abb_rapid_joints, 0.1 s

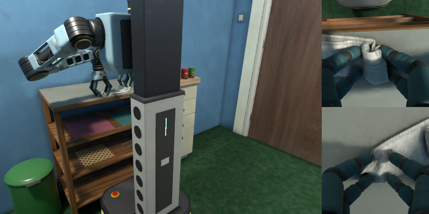R joints 85 44 -103 116 80 -76 -40, 395 -132 815, -1 1 -100, -40 92 1, 21, tips 19 -11 131, 19 26 131, -19 25 131, -19 -12 131. L joints 51 38 -76 130 60 -99 -9, 307 79 816, 0 -3 -100, 7 100 -3, 23, tips 19 12 131, 19 -27 130, -19 -27 130, -19 23 131. Torso joints 648. Base. Camera -754 505 1147, 73 -59 -35, -62 -78 1
T_ROB_R: MoveAbsJ [85.3,44.5,-103.4,116.1,79.9,-76.3,-40.4], vmax, fine, tool0;
T_ROB_R: g_MoveTo 20.8;
T_ROB_R: Set_thumb [18.9,-10.6,130.8];
T_ROB_R: Set_index [18.6,26.4,131.3];
T_ROB_R: Set_middle [-18.6,25.4,130.7];
T_ROB_R: Set_ring [-18.6,-11.5,130.9];
T_ROB_L: MoveAbsJ [51.3,37.8,-75.6,129.8,59.9,-98.9,-8.8], vmax, fine, tool0;
T_ROB_L: g_MoveTo 22.8;
T_ROB_L: Set_thumb [18.6,12.3,131.3];
T_ROB_L: Set_index [18.6,-26.7,130.2];
T_ROB_L: Set_middle [-18.6,-26.8,130.3];
T_ROB_L: Set_ring [-18.6,23.3,131.4];
Set_torso [647.7];
Set_base [0.0,0.0,0.0];

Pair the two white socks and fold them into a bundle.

T_ROB_R: MoveAbsJ [85.2,44.2,-103.7,115.9,79.4,-76.3,-40.2], vmax, fine, tool0;
T_ROB_R: g_MoveTo 16.6;
T_ROB_R: Set_thumb [18.9,-6.6,130.8];
T_ROB_R: Set_index [18.6,25.7,132.0];
T_ROB_R: Set_middle [-18.6,26.1,130.8];
T_ROB_R: Set_ring [-18.6,-9.5,130.9];
T_ROB_L: MoveAbsJ [51.4,36.5,-75.8,129.0,59.9,-99.0,-8.6], vmax, fine, tool0;
T_ROB_L: g_MoveTo 21.3;
T_ROB_L: Set_thumb [18.6,7.3,131.3];
T_ROB_L: Set_index [18.6,-29.6,130.8];
T_ROB_L: Set_middle [-18.6,-29.5,130.9];
T_ROB_L: Set_ring [-18.6,17.3,131.4];
Set_base [0.0,-0.2,0.0];
